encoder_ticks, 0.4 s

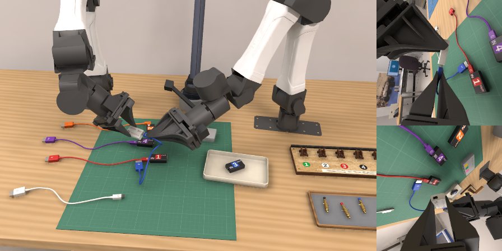R joints 20 4 112 56 47 -37, 292 -114 96, -13 68 -72, -83 33 46, 24. L joints 50 1 149 -37 90 100, 302 -54 97, 60 -70 -39, -37 19 -91, 7. Camera 921 162 610, -79 -16 -60, -19 98 0
2270,2091,3319,2687,2581,1630,24,2617,2056,3742,1631,3076,3181,7

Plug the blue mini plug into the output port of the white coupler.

2277,2099,3304,2696,2588,1629,14,2616,2052,3733,1647,3076,3164,0
